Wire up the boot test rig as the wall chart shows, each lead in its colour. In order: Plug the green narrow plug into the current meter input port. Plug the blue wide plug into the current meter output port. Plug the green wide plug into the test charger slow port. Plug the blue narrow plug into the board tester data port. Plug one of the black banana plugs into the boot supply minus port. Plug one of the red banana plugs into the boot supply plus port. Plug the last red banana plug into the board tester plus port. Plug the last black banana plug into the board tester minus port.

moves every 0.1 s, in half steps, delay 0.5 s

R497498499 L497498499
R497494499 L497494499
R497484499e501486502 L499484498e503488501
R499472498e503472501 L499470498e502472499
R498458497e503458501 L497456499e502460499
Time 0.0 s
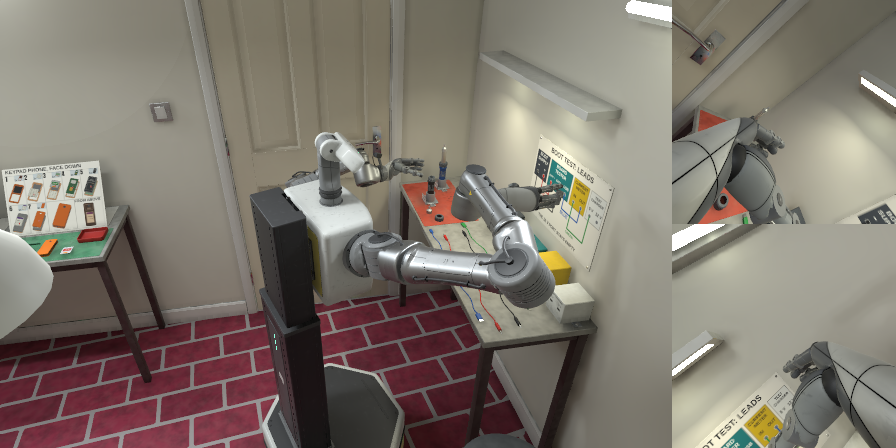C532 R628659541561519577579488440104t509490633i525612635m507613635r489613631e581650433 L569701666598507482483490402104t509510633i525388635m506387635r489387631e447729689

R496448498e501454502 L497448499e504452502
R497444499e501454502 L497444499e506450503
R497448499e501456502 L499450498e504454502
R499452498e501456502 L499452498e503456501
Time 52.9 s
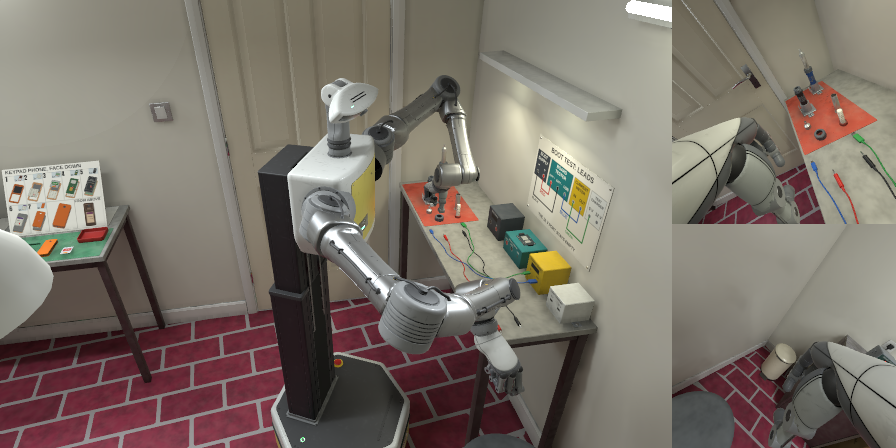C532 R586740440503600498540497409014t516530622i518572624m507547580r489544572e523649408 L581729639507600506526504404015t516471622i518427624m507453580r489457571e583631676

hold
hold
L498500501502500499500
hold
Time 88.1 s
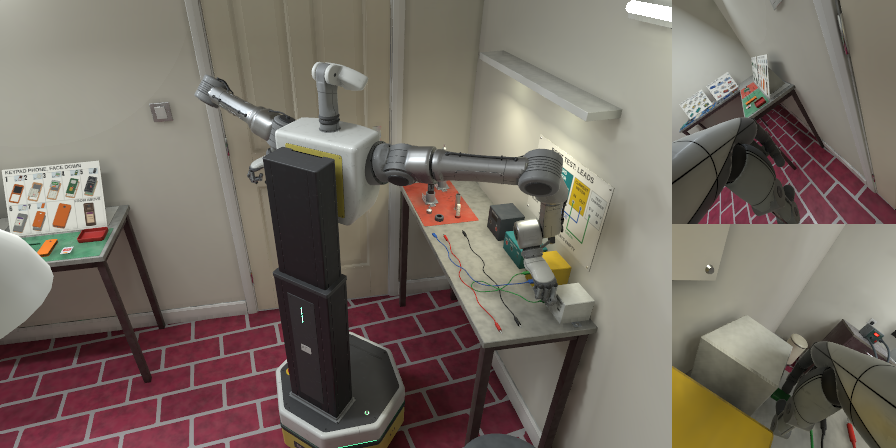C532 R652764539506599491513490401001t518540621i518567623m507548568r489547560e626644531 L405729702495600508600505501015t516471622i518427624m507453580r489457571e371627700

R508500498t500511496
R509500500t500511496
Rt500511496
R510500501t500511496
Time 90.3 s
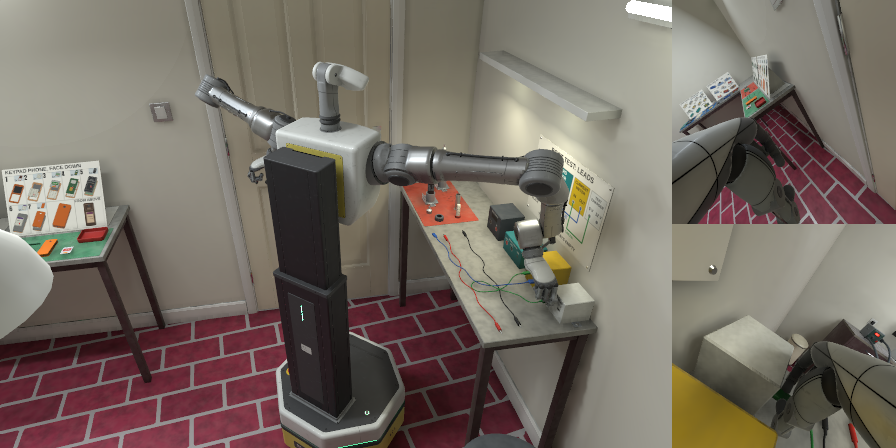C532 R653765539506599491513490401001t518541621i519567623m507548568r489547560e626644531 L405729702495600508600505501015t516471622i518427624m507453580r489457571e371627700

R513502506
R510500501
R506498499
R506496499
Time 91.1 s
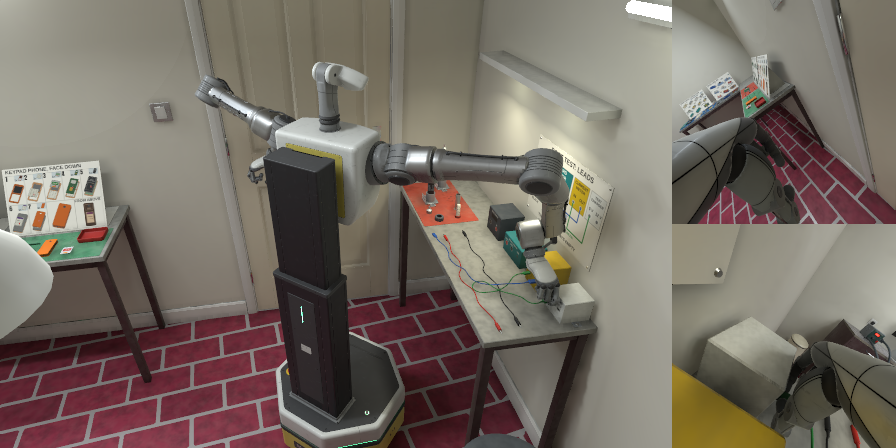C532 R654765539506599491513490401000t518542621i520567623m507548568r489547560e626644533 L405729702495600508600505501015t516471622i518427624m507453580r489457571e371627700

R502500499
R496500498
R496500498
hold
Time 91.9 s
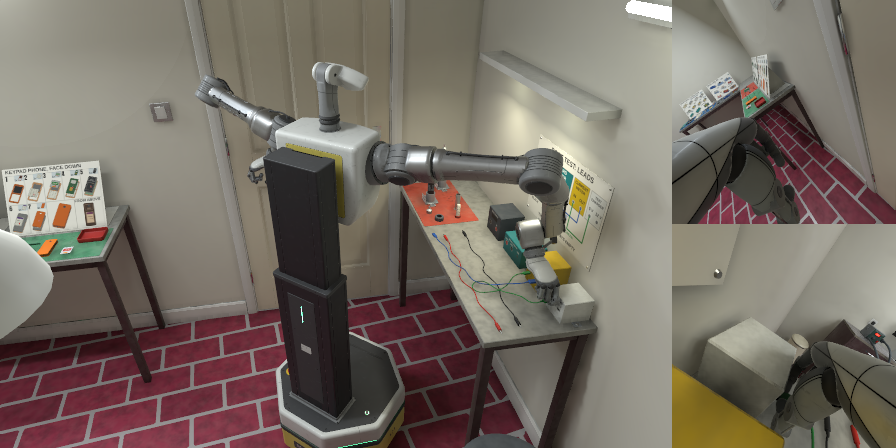C532 R654764539506599491513490401000t518541621i520567623m507548568r489547560e626644532 L405729702495600508600505501015t516471622i518427624m507453580r489457571e371627700

Rt500499500i501500500
Ri501501500
hold
Rt500500499i500501500
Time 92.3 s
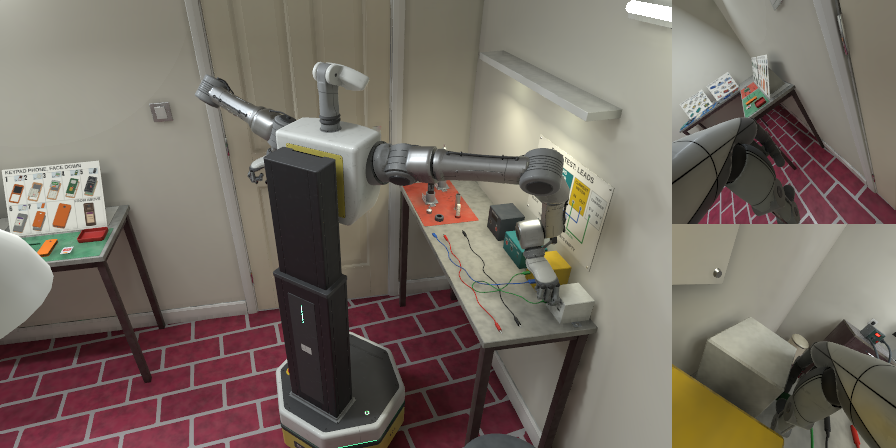C532 R654765539506599491514490401000t518541621i520567623m507548568r489547560e626644532 L405729702495600508600505501015t516471622i518427624m507453580r489457571e371627700

Rt500498499i500503499
Rt499491500i499507500m500499504r500499503
Rt498489501i498506500m500498507r500497506
Rt499492501i498503500m500498508r500497507
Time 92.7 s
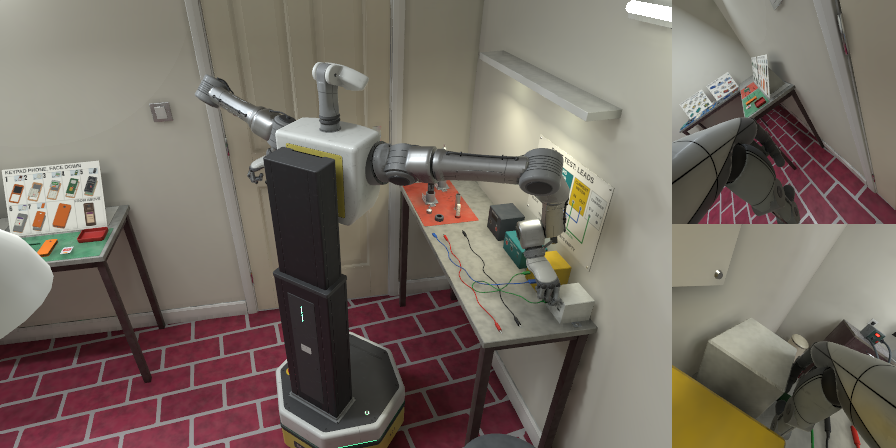C532 R655764539506599491514490401003t518539622i520568624m507548568r489547560e626644532 L405729702495600508600505501015t516471622i518427624m507453580r489457571e371627700

R497496499i499499500m500500507r500498507
R493482499i499498500m500501505r500499505
R484468504500498500500t500502500i499499500m500501504r500500504
R470460524500490500500t501503500i500496500
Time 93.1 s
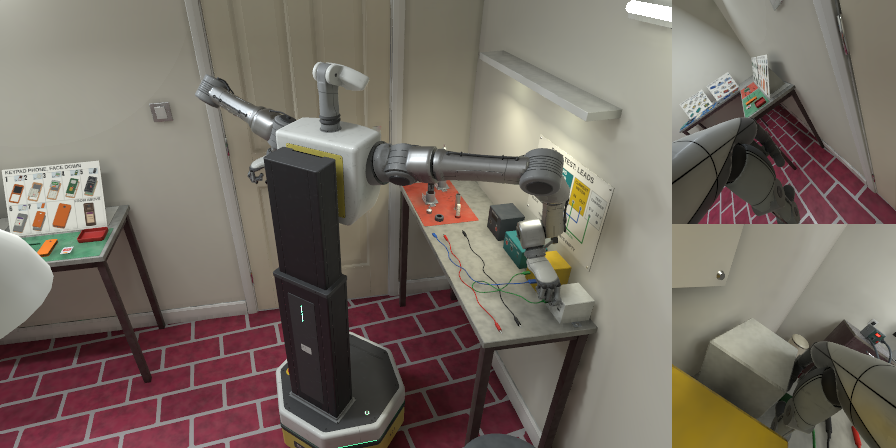C532 R655765539506599491514490401007t517536621i520572623m507548568r489547561e626644533 L405729702495600508600505501015t516471622i518427624m507453580r489457571e371627700

R458458547500478500500i500498500
R448468571500468500500t500508498i501492497m500500498r500500498
R443478585499462503500t500501500i500498500m500500501r500499500
R440486594499460503500t500503499i500496499m499500500r500500499
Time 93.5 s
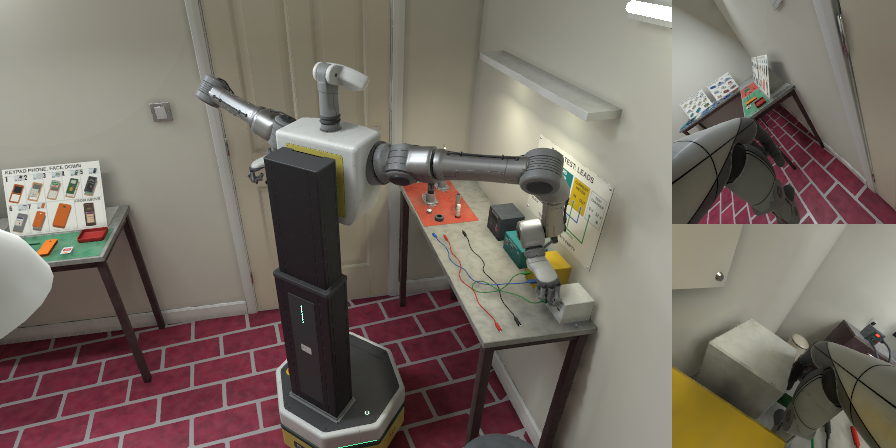C532 R654763539506599491514490401016t516529622i518574623m507547578r489543569e626643532 L405728702495600508600505501015t516471622i518427624m507453580r489457571e371627700

R440486594501460502500t499497501i499502502m500500502r500500501
R439488595501458502500i500501501
R440490594501458502500e524528551
R439492592499458503500
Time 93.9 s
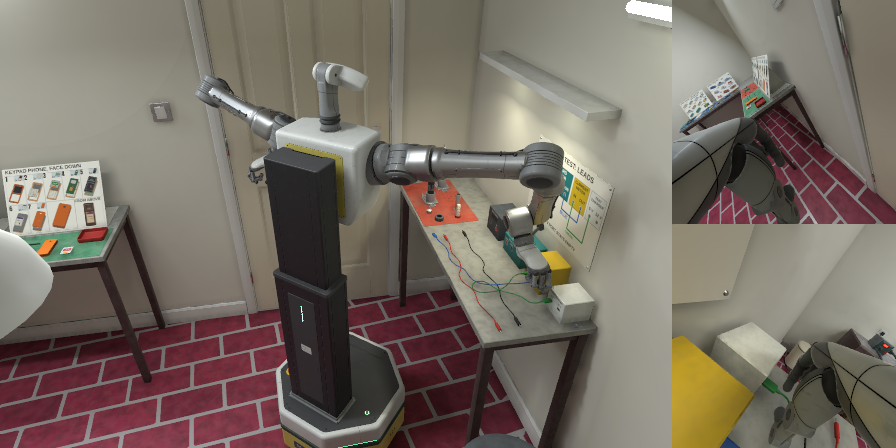C532 R647755548507599492527490404010t517532622i518571623m507547579r489544571e625639531 L405728702495600508600505501015t516471622i518427624m507453580r489457571e371627700

R440496594499458503500
R440502594501458502500
R439506592501458502500
R439510592501458502500
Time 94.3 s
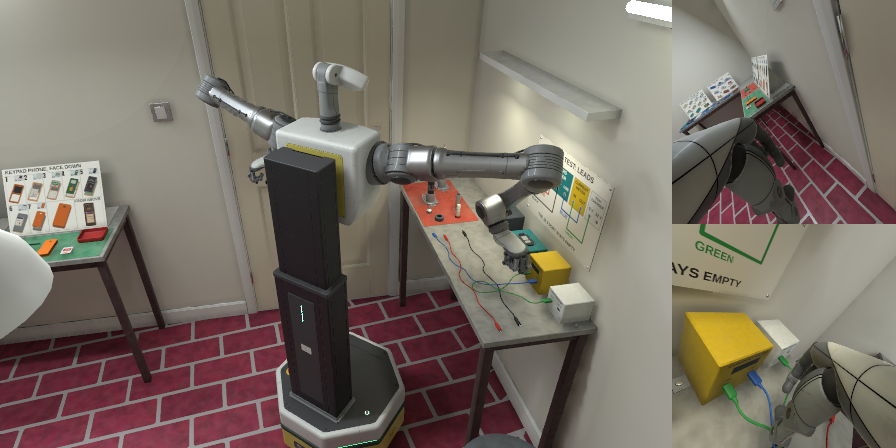C532 R635753568508600494554491416009t517533622i518570624m507547580r489543571e628643537 L405729702495600508600505501015t516471622i518427624m507453580r489457571e371627700

R441512591501458502500
R443518590501458502500e505550594
R443522590501458502500e499546599
R443524590501460502500
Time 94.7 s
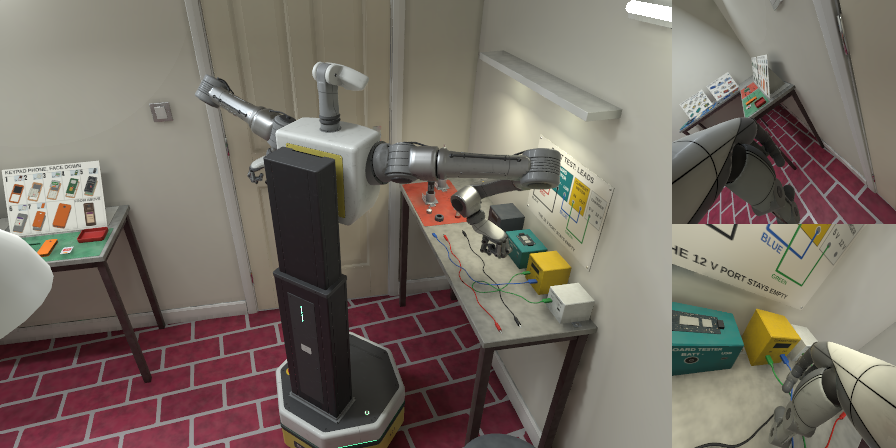C532 R623752588508600497577492437010t517532622i518570624m507547580r489543571e633651550 L405729702495600508600505501015t516471622i518427624m507453580r489457571e371627700

R442526588502460503500
R444530587502458503500
R445530586501458502500
R447528585501460502500
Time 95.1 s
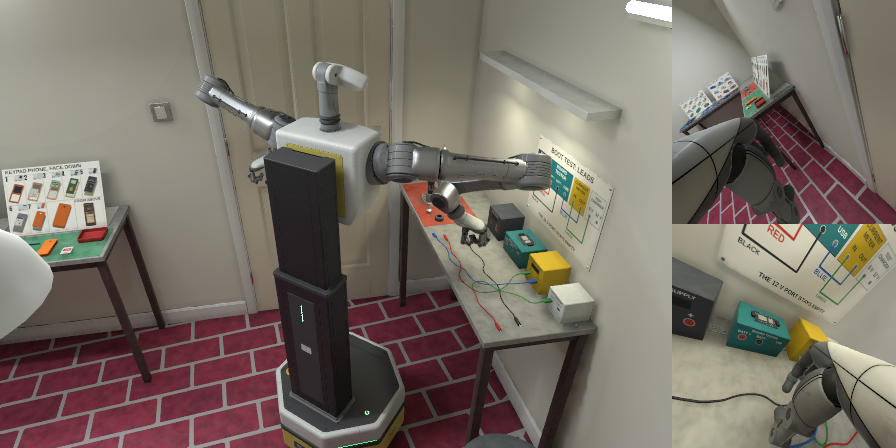C532 R610755608507600499593493463010t517532622i518570624m507547580r489543571e635662569 L405729702495600508600505501015t516471622i518427624m507453580r489457571e371627700

R450526579502464503500
R460520564502470503500
R472514544501478502500
R486506520
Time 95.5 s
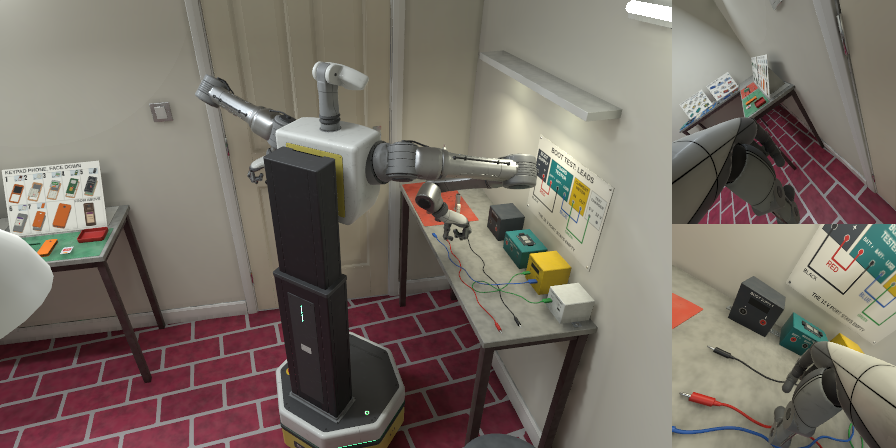C532 R599760627505600501600495492010t517532622i518570624m507547580r489543571e633671588 L405729702495600508600505501015t516471622i518427624m507453580r489457571e371626700

R496502505503496501500
hold
hold
hold
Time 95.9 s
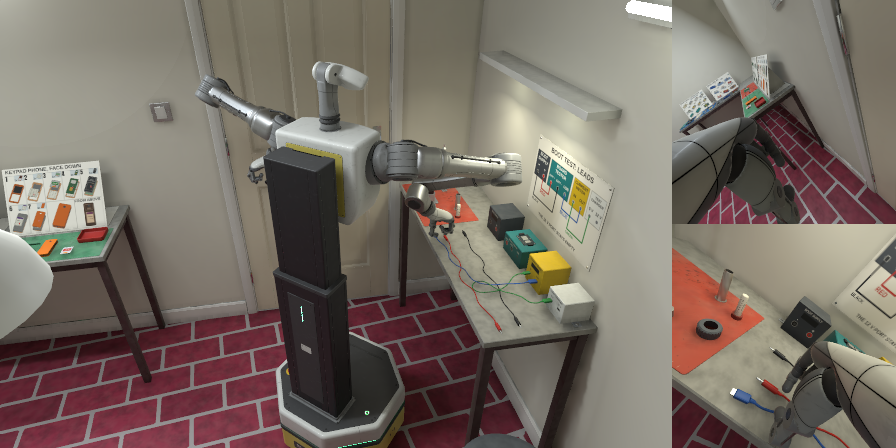C532 R588766644504600502598496518010t517532622i518570624m507547580r489543571e628677603 L405729702495600508600505501015t516471622i518427624m507453580r489457571e371626700

R501498497
hold
R502498495
hold
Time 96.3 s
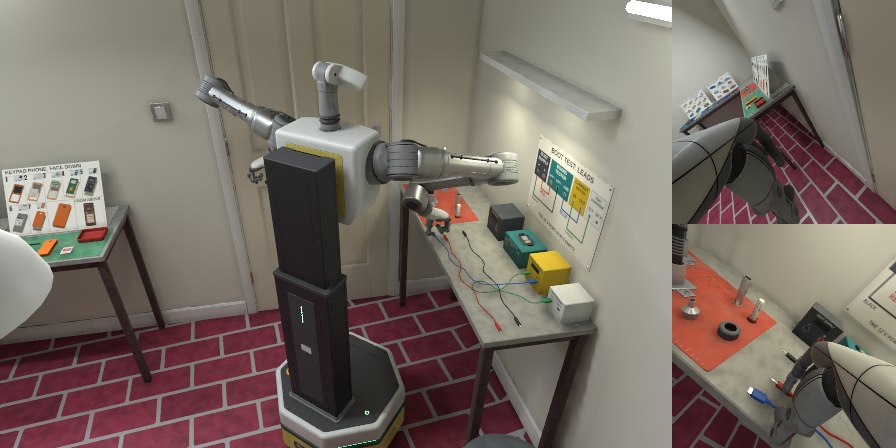C532 R586767647503600503597496523010t517532622i518570624m507547580r489543571e627677606 L405729702495600508600505501015t516471622i518427624m507453580r489457571e371626700

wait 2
R499508510
R498516522500502500500
R498524524
R497528520
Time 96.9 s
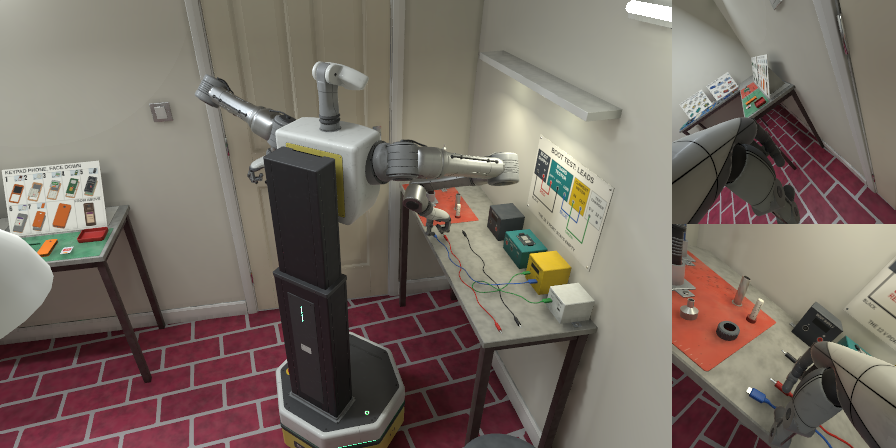C532 R586767646503600503597496523010t517532622i518570624m507547580r489543571e627677605 L405729702495600508600505501015t516471622i518427624m507453580r489457571e371626700

R497528511
R499522503
R501510497
Rt500501501i500499501
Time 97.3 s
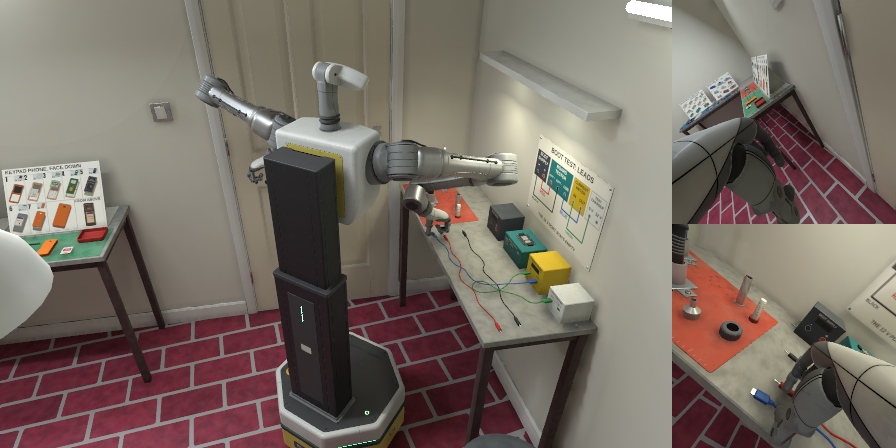C532 R586769649503600503597496523010t517532622i518570624m507547580r489543571e626678607 L405729702495600508600505501015t516471622i518427624m507453580r489457571e371626700

Rt500504501i500496501
hold
hold
R501510497t501504500i501495500
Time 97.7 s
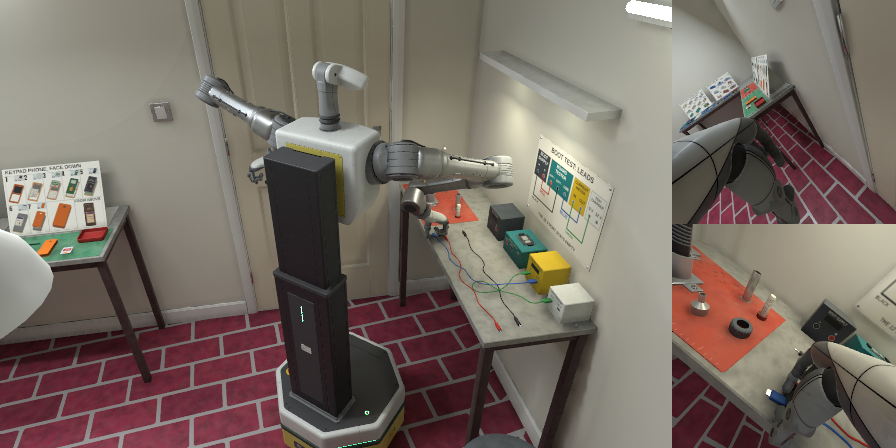C532 R586774652503600502597496522010t517532622i518570623m507547580r489543571e624682609 L405729702495600508600505501015t516471622i518427624m507453580r489457571e371626700

Rt501504500
hold
Rt500504501
Ri500496501
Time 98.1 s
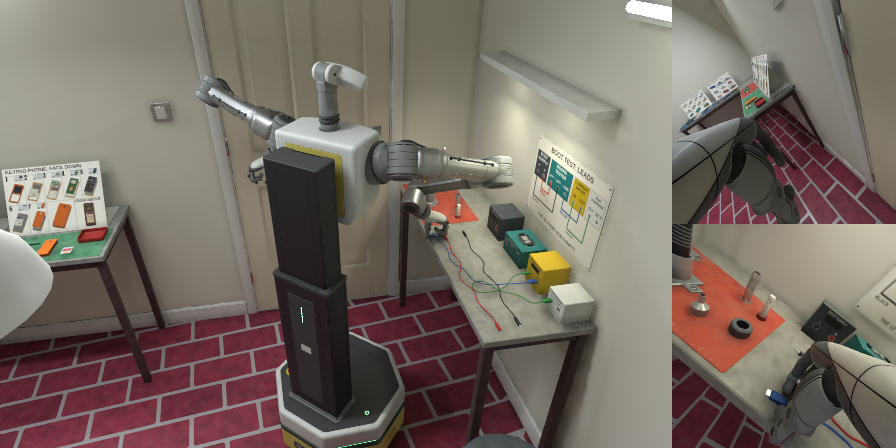C532 R586774652504600503597496522008t517534622i518569624m507547580r489543571e624682609 L405729702495600508600505501015t516471622i518427624m507453580r489457571e371626700

Rt500504501
Rt500504500i500496500
Rt501505500i501495500
Rt500501500i500499500
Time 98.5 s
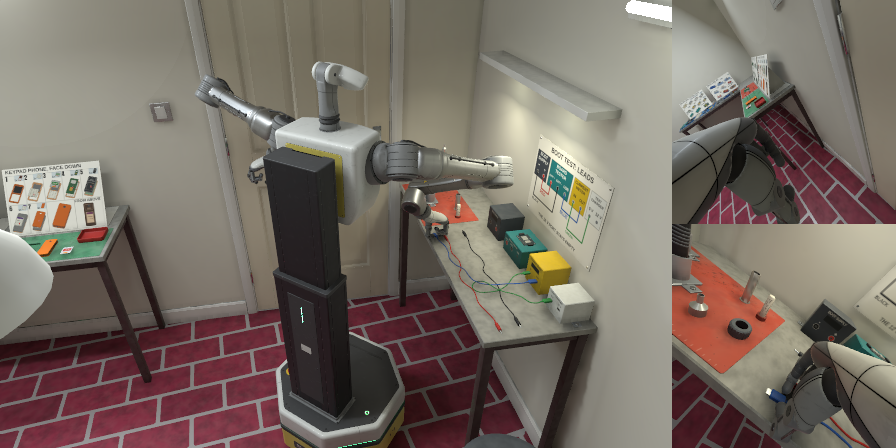C532 R586774652504600503597496522004t518537622i518568623m507547580r489543571e624682609 L405729702495600508600505501015t516471622i518427624m507453580r489457571e371627700

Rt500503499i501496499m500500498r500500499
Rt500504498i501495498m500500496r500500497
Rt500503499
Rt500503499m500500496r500500497
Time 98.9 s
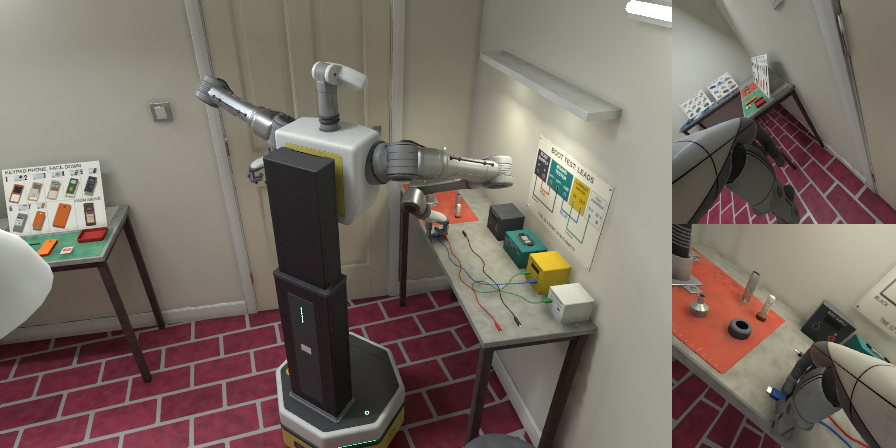C532 R586774652504600503597496522001t518540622i518567624m507547580r489543571e624682609 L405729702495600508600505501015t516471622i518427624m507453580r489457571e371627700

Rt500503500m500500497r500500497
hold
Rt500504499i501494499m500500497r500500497
Rt500508497i501490497m500500497r500501497
Rt501511497i502488496m500500497
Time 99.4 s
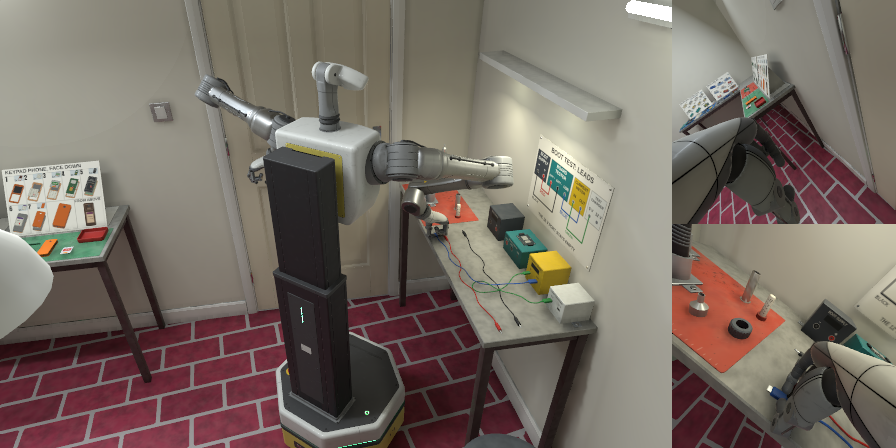C532 R586774652504600503597496522000t518541621i519566622m507547577r489543569e624682609 L405729702495600508600505501015t516471622i518427624m507453580r489457571e371627700

R498504497t501511496m500500497r500501498
R498502497t501511496m500501497r500501498
R501500497t501510496r500501498
R501496497t501510496m500501498r500501498
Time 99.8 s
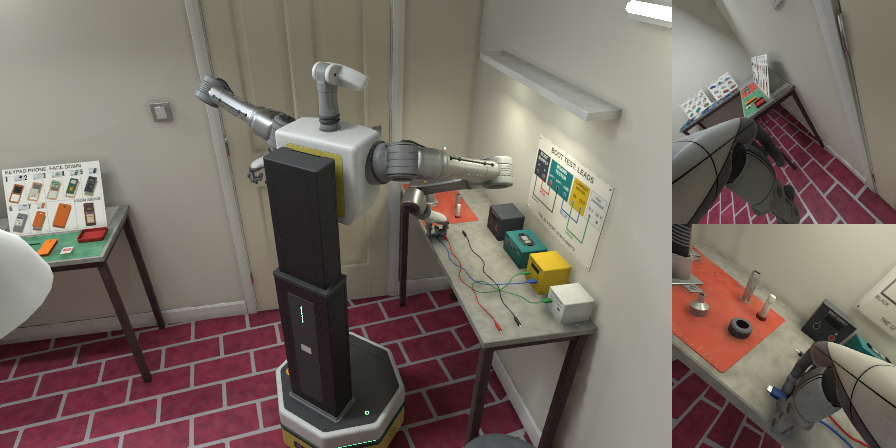C532 R586774652504600503597496522000t518542621i519566622m507547574r489543565e624682609 L405729702495600508600505501015t516471622i518427624m507453580r489457571e371626700

R499488498t501510496r500501499
R502476495500502500500t501511496r500501499
R511468487500512500500t501511496
R522464474500522500500t501511496
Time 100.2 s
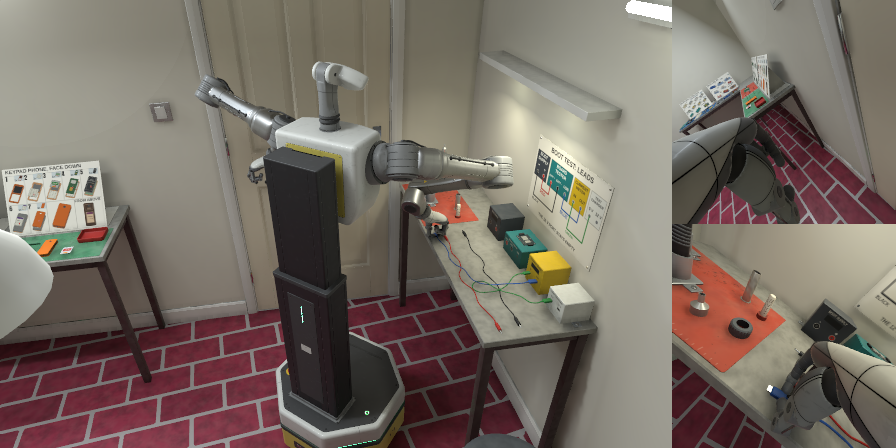C532 R586774652503600503597496522000t518542621i519566622m507547570r489545562e624682609 L405729702495600508600505501015t516471622i518427624m507453580r489457571e371627700

R534464462500536500500t501511496e516468484
R544466452500546500500t501511495e519464477
R551468448500550500500t501511495e518464471
R551470448500552500500t501511495e520458470
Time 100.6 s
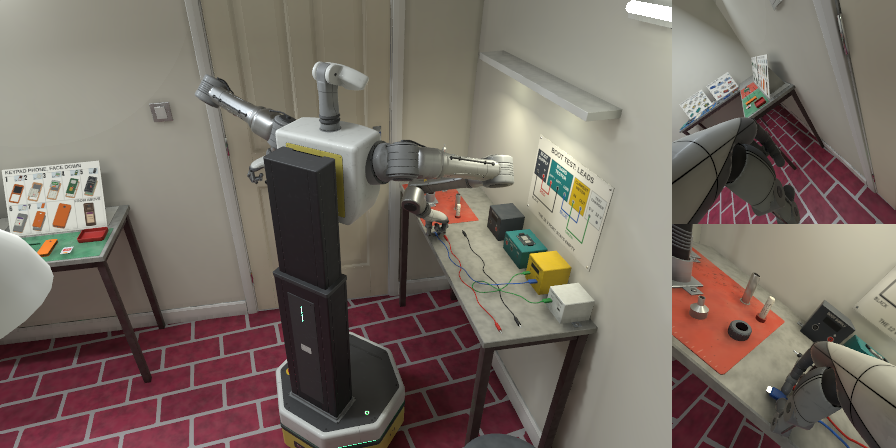C532 R586771652503600503598496522000t518542622i519565623m507548568r489546561e625680609 L405729702495600508600505501015t516471622i518427624m507453580r489457571e371626699

R552470445500554500500t501511496e519460464
R550472446500552500500t501511496e518472451
R549476445500552500500t501511496
R551482444497552499500t501511495
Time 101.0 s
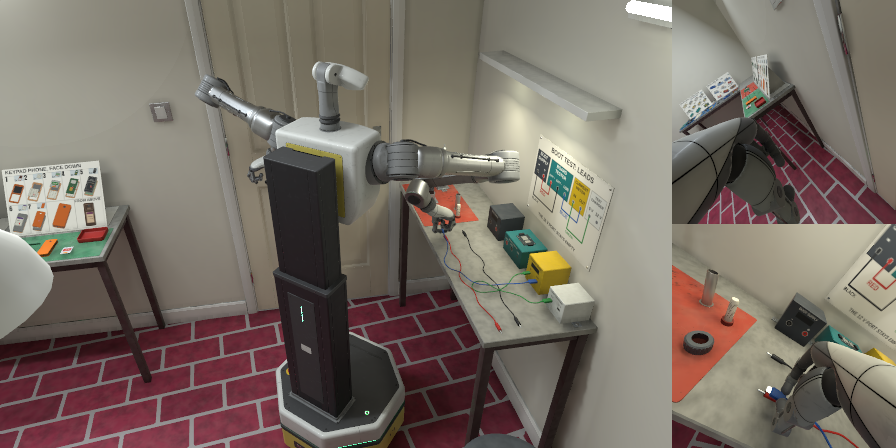C532 R593764645504600502600496498000t518542622i519565623m507548568r489546560e628674604 L405729702495600508600505501015t516471622i518427624m507453580r489457571e371627699

R551488444499554498500
R548494443500554500500
R547498441500552500500
R546504439500550500500
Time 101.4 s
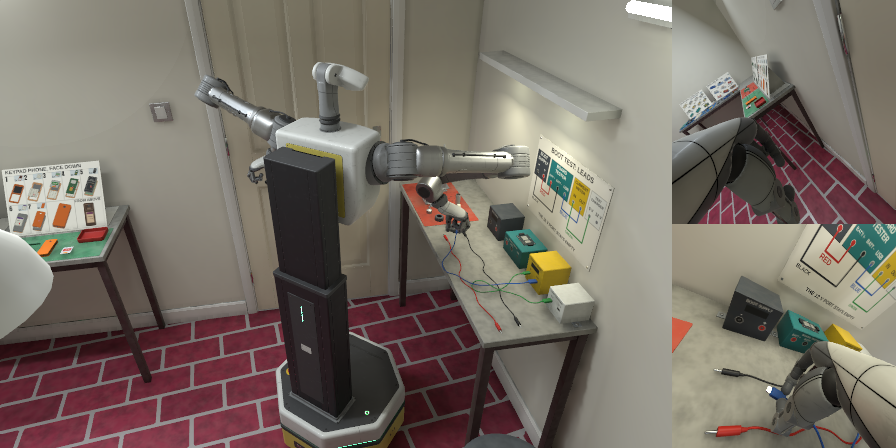C532 R603758634504600502592497461000t518542622i519565623m507548568r489546560e632667596 L405729702495600508600505501015t516471622i518427624m507453580r489457571e370627699

R545510438500552500500
R545516438500552500500
R544520436500552500500
R545520438500550500500
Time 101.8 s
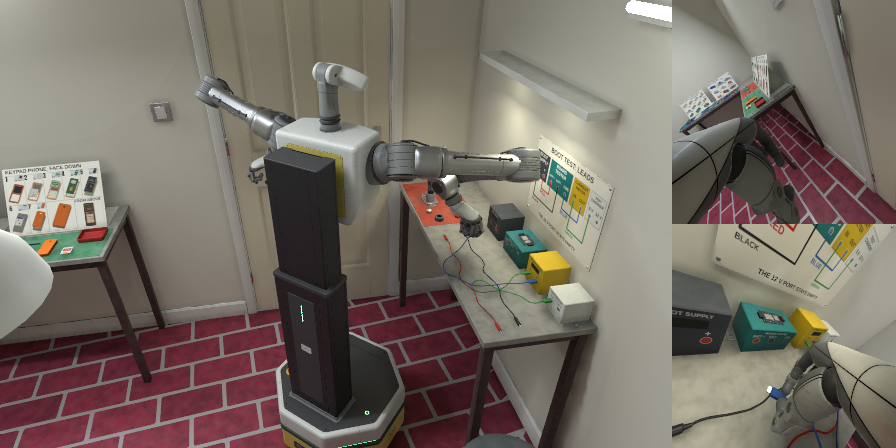C532 R613755623505600500571496429000t518542622i519565623m507548568r489546560e635664583 L405729702495600508600505501015t516471622i518427624m507453580r489457571e370627699

R548518447500544500500
R552518461502534499500
R547516478502518499500
R538510494500506500500
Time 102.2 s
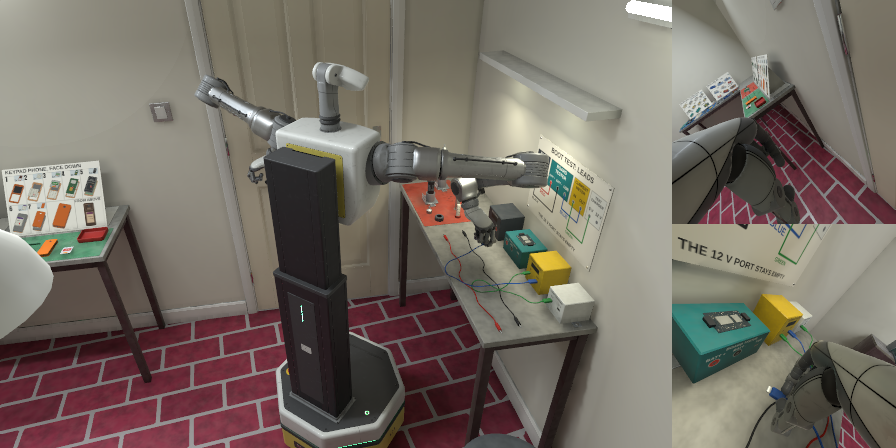C532 R623757610504600498540496408000t518542622i519565623m507548568r489546560e635662570 L405729702495600508600505501015t516471622i518427624m507453580r489457571e370627699

R521504500
R505500502
hold
R497498499502500499500
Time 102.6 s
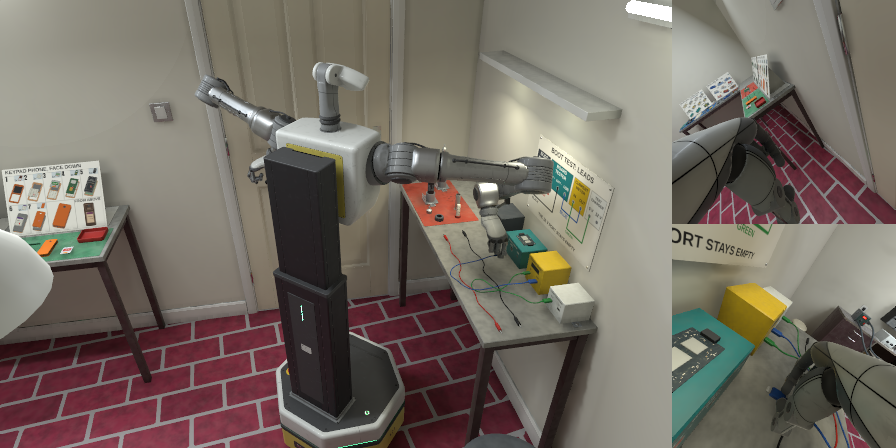C532 R633762599504600496509496400000t518542622i519565623m507548568r489546560e635662561 L405729702495600508600505501015t516471622i518427624m507453580r489457571e370627699

hold
R499500498
R499500498503498501500
R499500498504498500500
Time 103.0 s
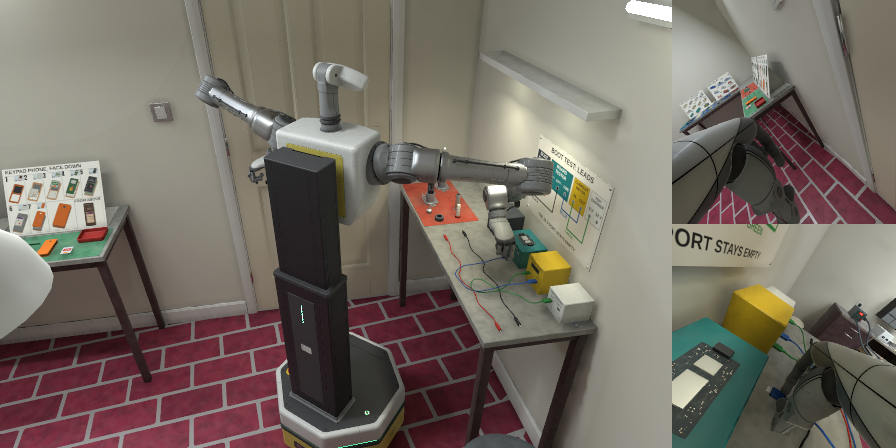C532 R639763598503600496506496400000t518542622i519565623m507548568r489546560e634662561 L405729702495600508600505501015t516471622i518427624m507453580r489457571e371627699

R500500500509496500500
R500500500512496500500
R501500497512496500500
R501500497507498501500
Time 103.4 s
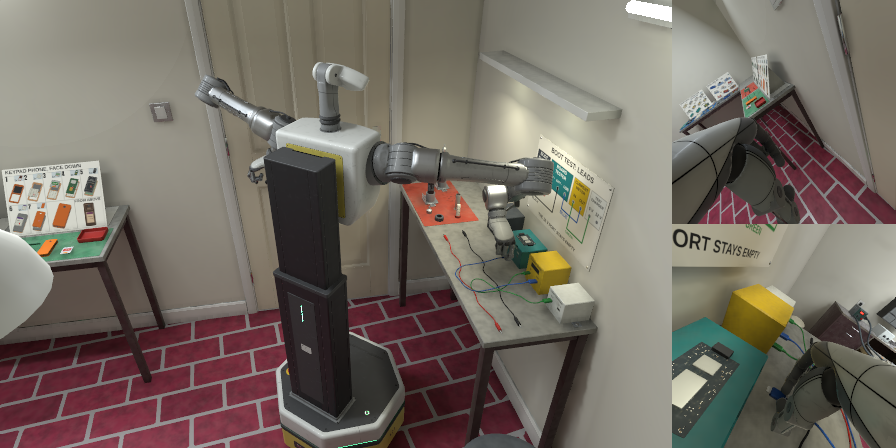C532 R638763598503600497506497400000t518542622i519565623m507548568r489546560e634662561 L405729702495600508600505501015t516471622i518427624m507453580r489457571e371627699

R499500498504498500500
hold
hold
R499498498
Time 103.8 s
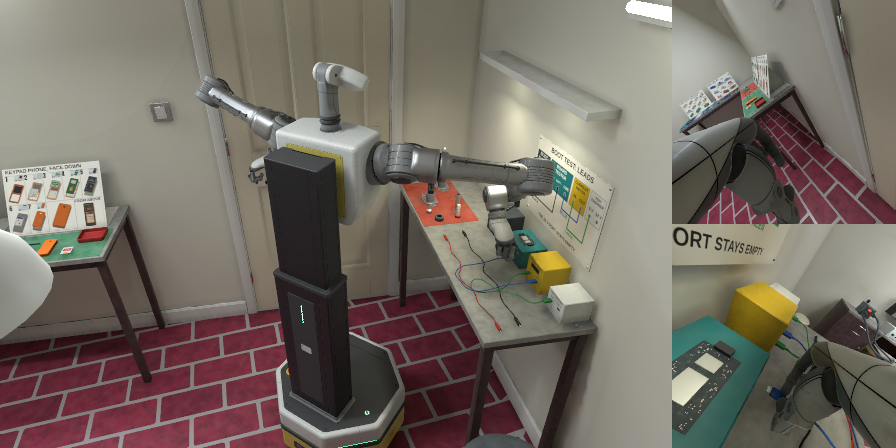C532 R639764599503600502508502400000t518542622i519565623m507548568r489546560e634661558 L405729702495600508600505501015t516471622i518427624m507453580r489457571e371627699

hold
hold
hold
R497498499
